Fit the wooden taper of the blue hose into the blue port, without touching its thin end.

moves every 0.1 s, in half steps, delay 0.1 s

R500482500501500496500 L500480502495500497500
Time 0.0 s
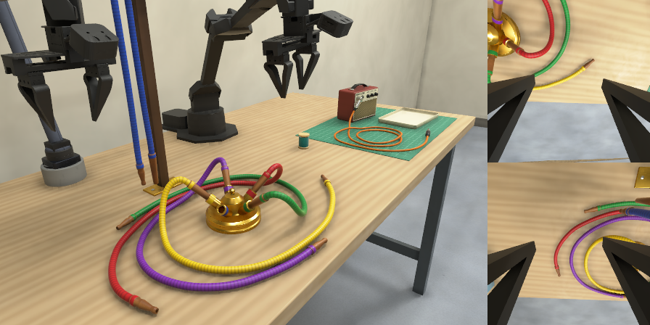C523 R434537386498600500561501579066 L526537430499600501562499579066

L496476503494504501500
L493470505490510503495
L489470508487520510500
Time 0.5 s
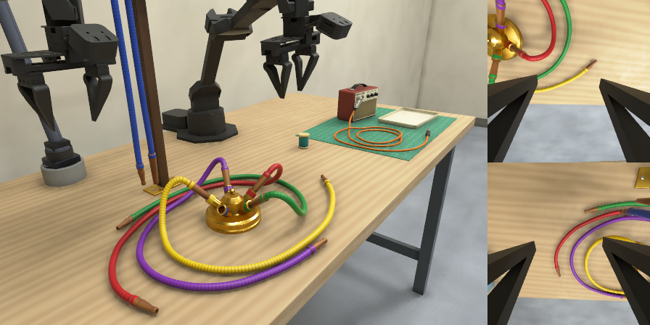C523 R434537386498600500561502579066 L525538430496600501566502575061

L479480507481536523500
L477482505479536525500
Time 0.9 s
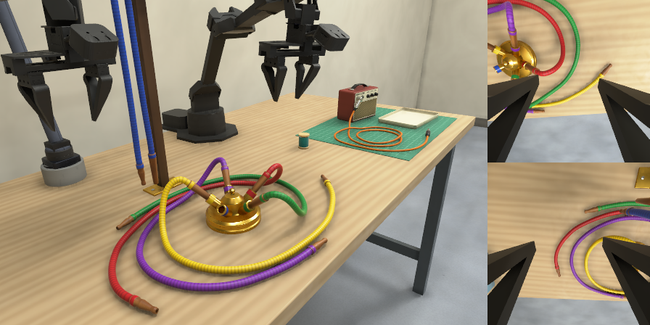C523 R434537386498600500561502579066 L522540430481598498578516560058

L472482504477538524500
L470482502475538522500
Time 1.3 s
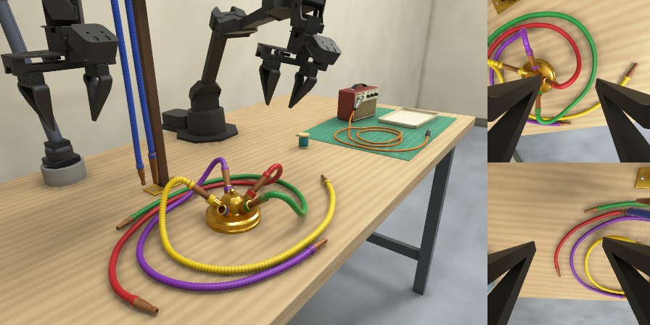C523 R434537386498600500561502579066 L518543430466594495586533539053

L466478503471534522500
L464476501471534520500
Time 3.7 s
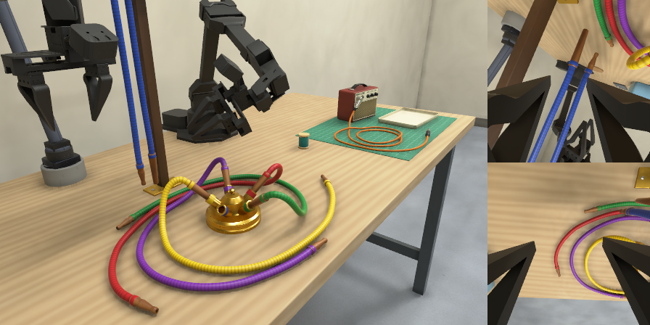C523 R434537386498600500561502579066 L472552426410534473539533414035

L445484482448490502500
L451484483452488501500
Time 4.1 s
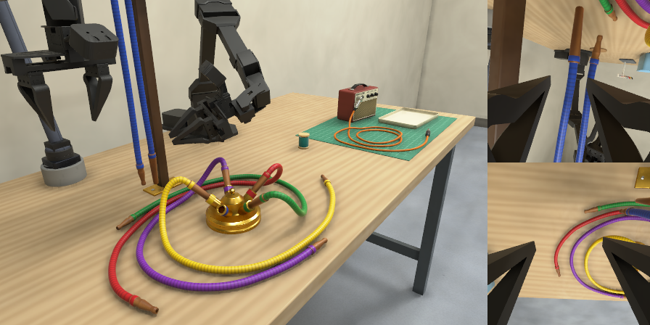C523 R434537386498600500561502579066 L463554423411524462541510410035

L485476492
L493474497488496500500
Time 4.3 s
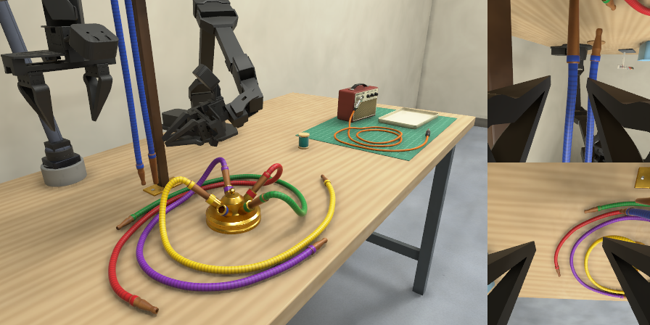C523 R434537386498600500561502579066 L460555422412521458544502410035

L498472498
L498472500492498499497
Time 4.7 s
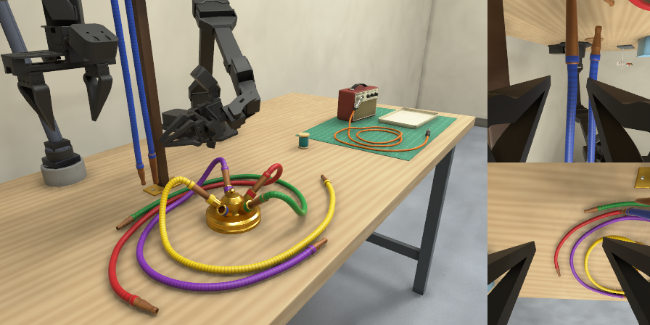C523 R434537386498600500561502579066 L460555422412520456545500411034

L481500479497500507500
L463516469500500512500
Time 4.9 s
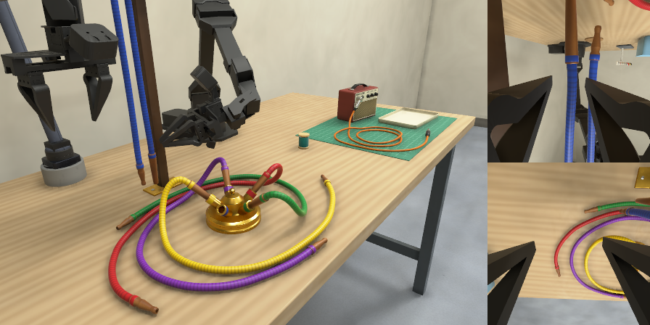C523 R434537386498600500561502579066 L460555422413519455545500411032

L455526468500500514500
L455524470500498512500
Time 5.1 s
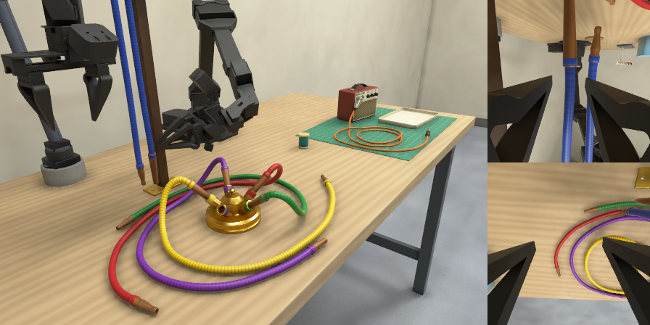C523 R434537386498600500561502579066 L458556420412517456545502411032

L466516477499498510500
L479510481
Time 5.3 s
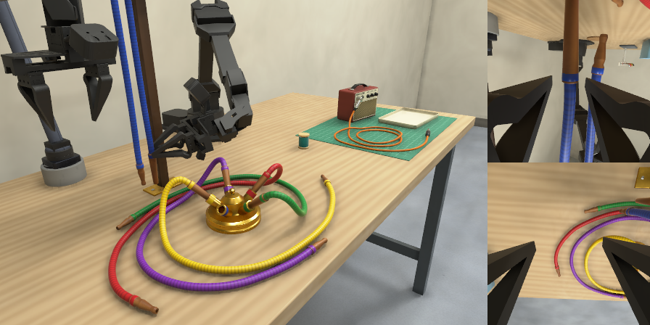C523 R434537386498600500561502579066 L454560418411515456545505411032

L488502486497498505500
hold
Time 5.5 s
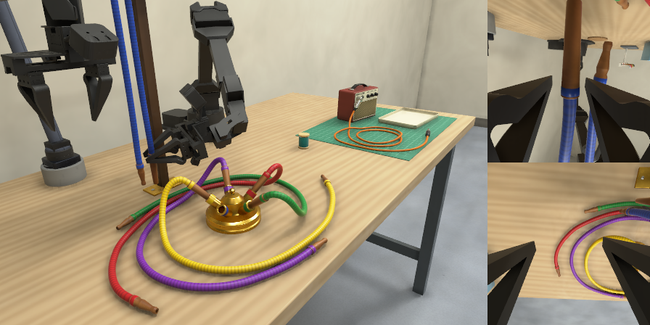C523 R434537386498600500561502579066 L451562417411513456545507411032

hold
L501488492496500501468
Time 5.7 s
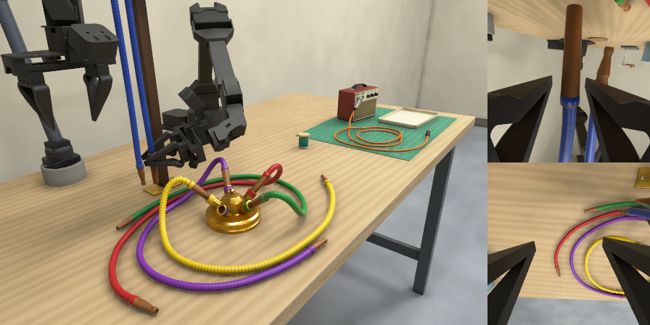C523 R434537386498600500561502579066 L451563417411512456545507411032

hold
hold
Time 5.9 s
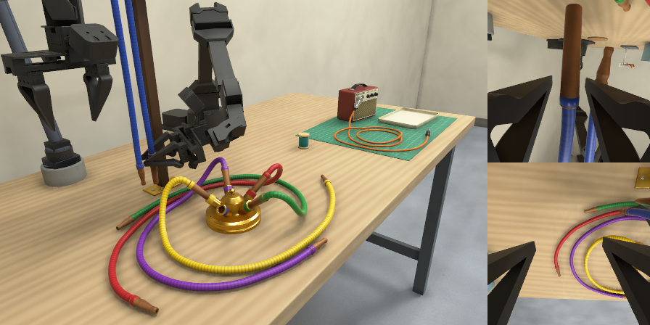C523 R434537386498600500561502579066 L451563417411512455545507411032

hold
hold
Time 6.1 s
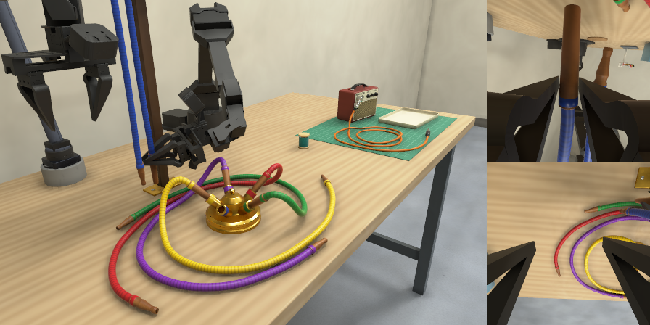C523 R434537386498600500561502579066 L451563416411512455545507411014

hold
hold
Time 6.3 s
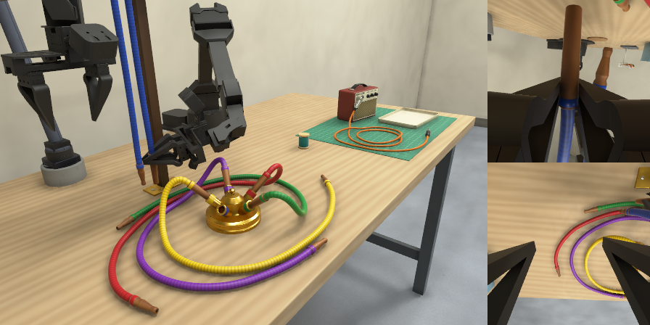C523 R434537386498600500561502579066 L451563416411512455545507411011

hold
L506472499499496496500
L512460502503490492500
L523448505512482482500
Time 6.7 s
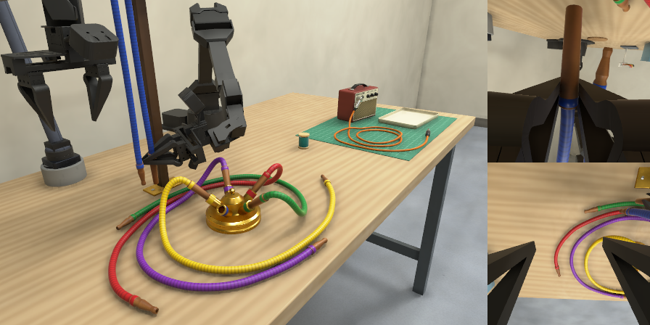C523 R434537386498600500561502579066 L451563416411512455546508411010

L533438501514476474500
L541440492518474469500
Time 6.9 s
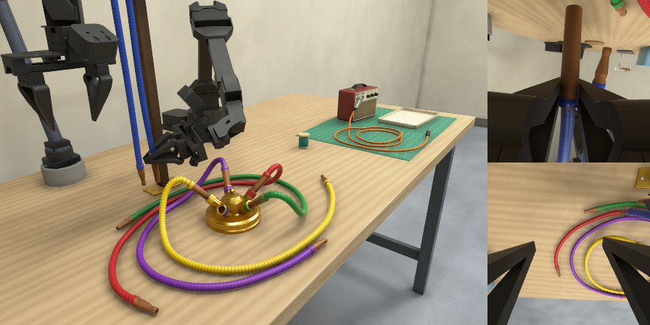C523 R434537386498600500561502579066 L452562417413517453549510413010

L544444483515472465500
L547452479515472463500
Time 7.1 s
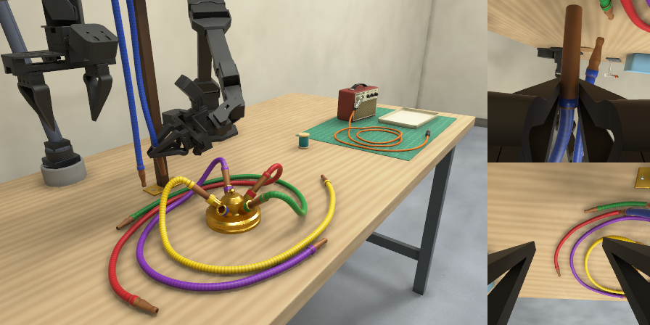C523 R434537386498600500561502579066 L455559417418527449556513418010

L551454474510470460500
L548458471510472460500
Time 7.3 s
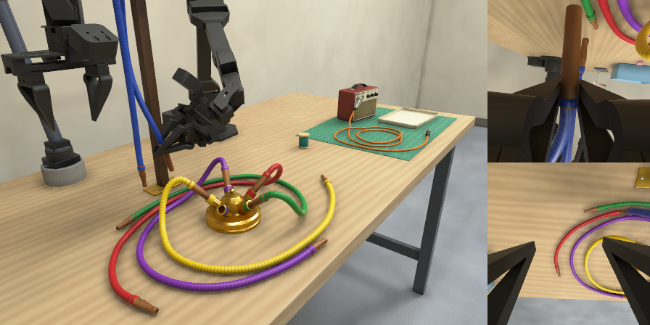C523 R434537386498600500561502579066 L458558416425538445563514424010

L546466467510472458500
L545478463510472460500
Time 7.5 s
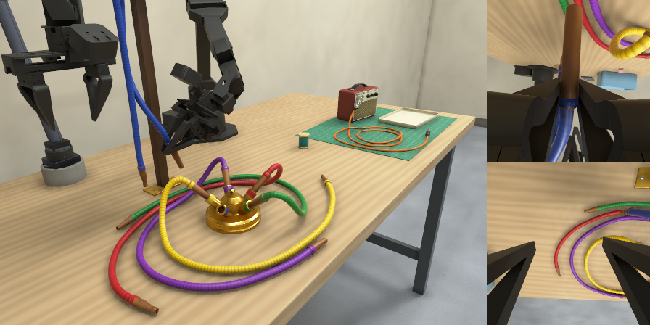C523 R434537386498600500561502579066 L462558414435549442570512430010

L545490459509474462500
L544492455509474462500
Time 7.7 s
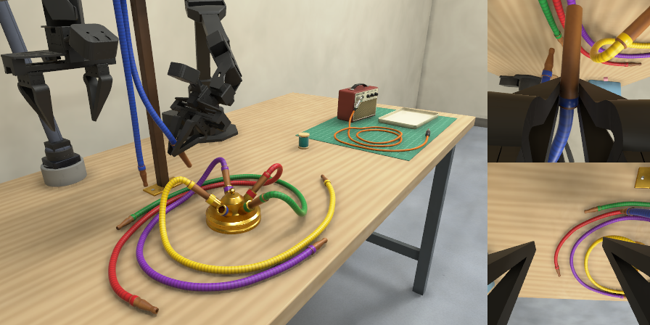C523 R434537386498600500561502579066 L466559412445559441577509437010

L546494453509472462500
L545500449509470462500
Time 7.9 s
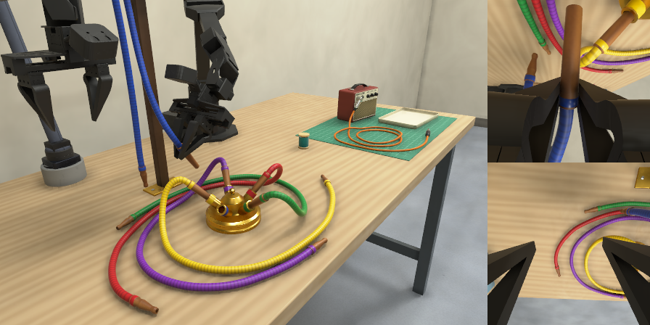C523 R434537386498600500561502579066 L469559409455566440582504443010

L543502445506468461500
L540500442505466463500
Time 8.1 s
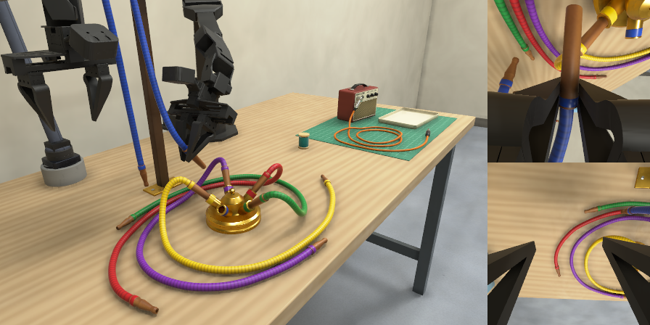C523 R434537386498600500561502579066 L473561406467572439587499451010

L536498440505466463500
L528496445503470467500
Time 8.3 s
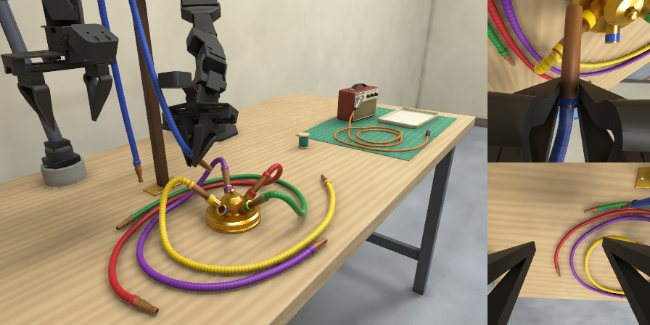C523 R434537386498600500561502579066 L476562402480577439591492460010

L521494452502474473500
L515490461501480480500
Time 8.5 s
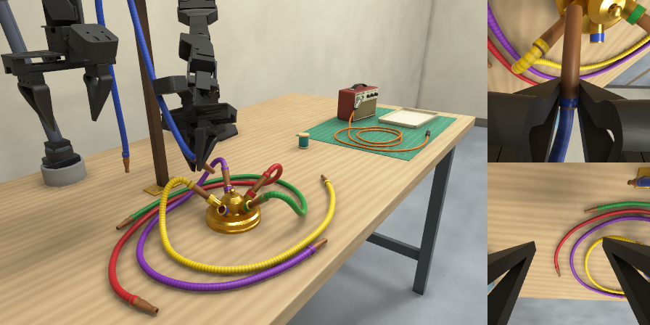C523 R434537386498600500561502579066 L478563398493580440594486470010

L510488470500484486500
L507486479
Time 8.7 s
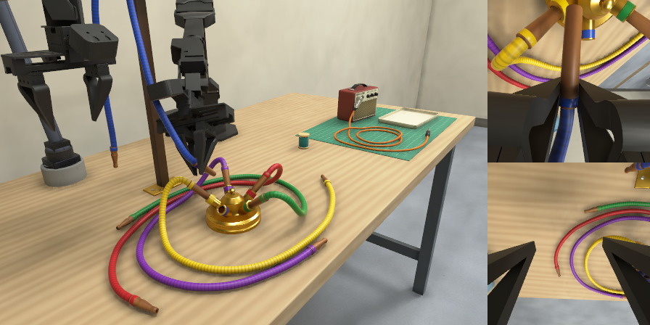C523 R434537386498600500561502579066 L479564395501581441595481476010

L504484485497496492500
hold
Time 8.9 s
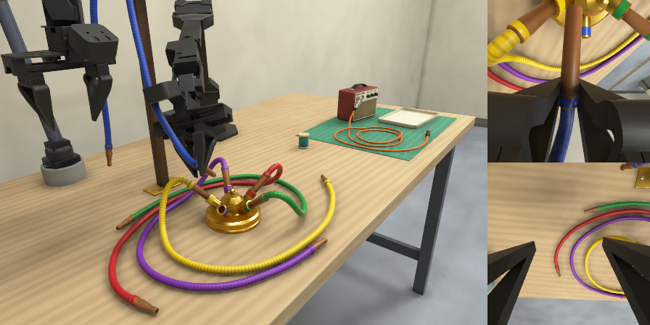C523 R434537386498600500561502579066 L480564394506581442595479479010

hold
L501484490
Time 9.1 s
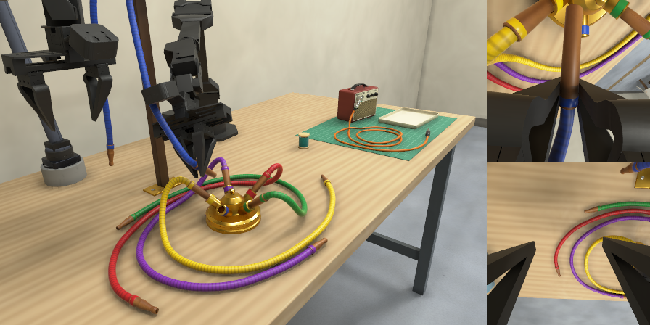C523 R434537386498600500561502579066 L480564393507581442595477480010

L503484481496496503500
L506484469497494507500
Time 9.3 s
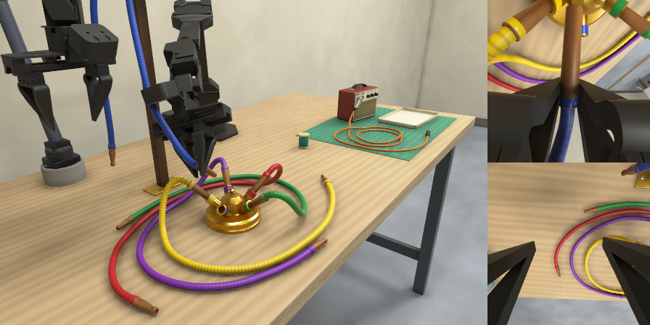C523 R434537386498600500561502579066 L480564393507581442595477480010

L511492452497490510500
L518502441497488510500
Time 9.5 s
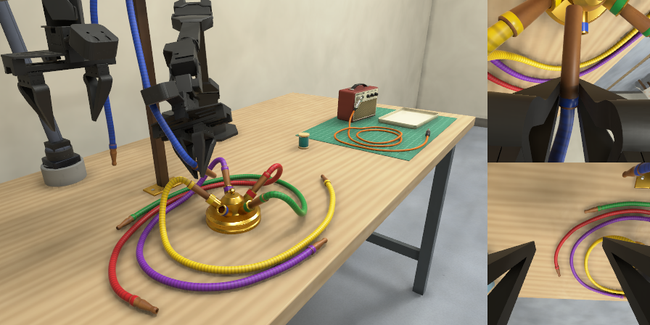C523 R434537386498600500561502579066 L480564392507581442596478481010

L525514436497488510500
L527520437497490508500
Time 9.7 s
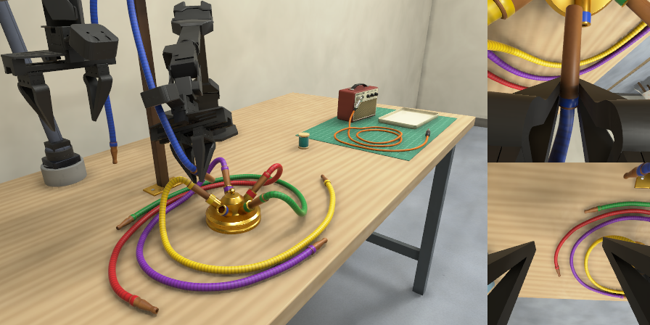C523 R434537386498600500561502579066 L480565388506582443597481483010

L524518446
L520510457
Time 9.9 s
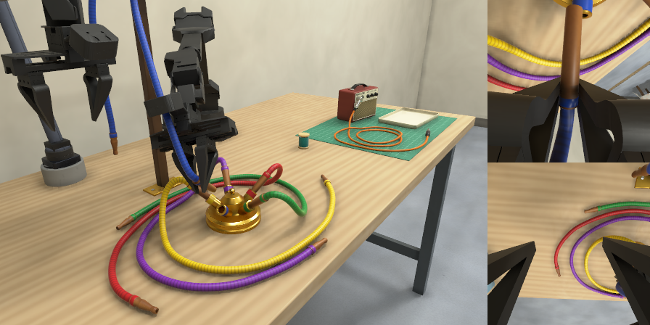C523 R434537386498600500561502579066 L482568383505582443597483485010

L515500467
L510492474
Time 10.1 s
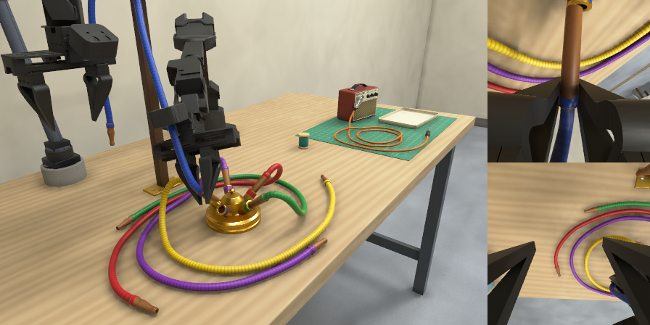C523 R434537386498600500561502579066 L483571380505583444598484486010

hold
hold
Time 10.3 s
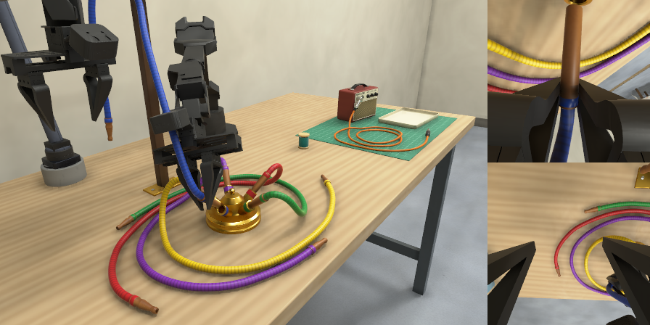C523 R434537386498600500561502579066 L483573378505583444598485487010

hold
hold
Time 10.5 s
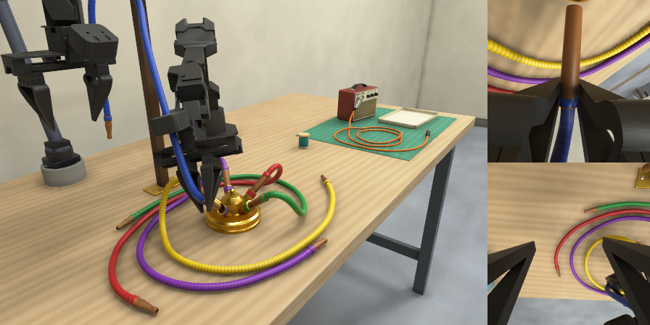C523 R434537386498600500561502579066 L483573377505583444598485487010

L510490497
L510494499
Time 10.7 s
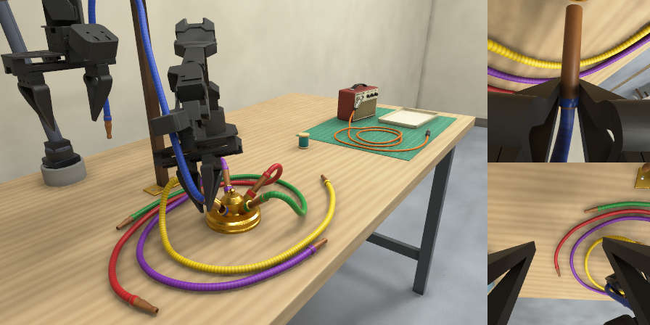C523 R434537386498600500561502579066 L483573377505583444598485487010

L510480503494498501500
L511460504492498499500
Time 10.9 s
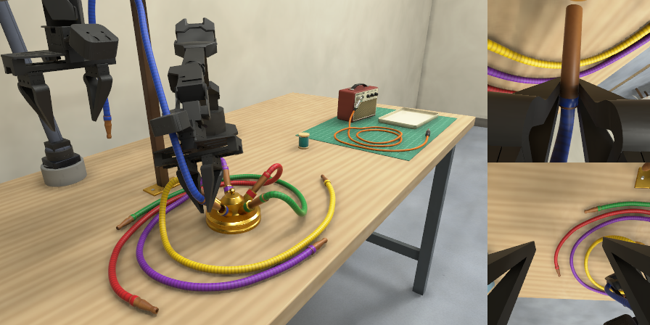C523 R434537386498600500561502579066 L484573377505582443598485487010

L510450503490498499500
L510444501
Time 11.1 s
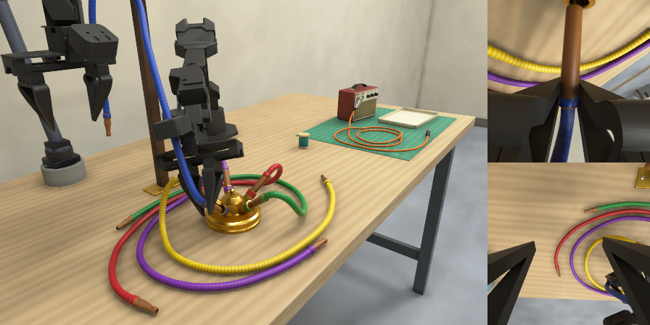C523 R434537386498600500561502579066 L484575378505583444598485487010

hold
L514450500
